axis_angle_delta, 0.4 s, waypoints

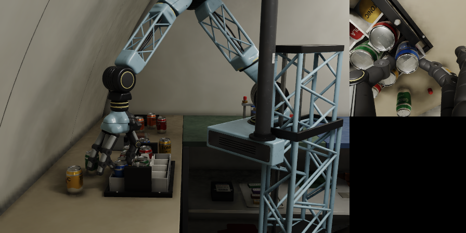R 238 583 953, 0 2 -100, -4 100 2, 42, tips 0 -35 176, 30 97 176, 0 31 178, -30 97 176. Base. Camera -753 1198 1362, 74 -64 -22, -65 -76 0

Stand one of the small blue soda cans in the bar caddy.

position: 0.0 0.0 -0.8; rotation: 0.40 0.15 0.90 0.2; gripper: 4.4; thumb: 0.0 -0.1 0.0; index: 0.0 0.0 0.0; middle: 0.0 0.1 0.0; ring: 0.0 0.0 0.0
base: 0.0 0.0 0.0
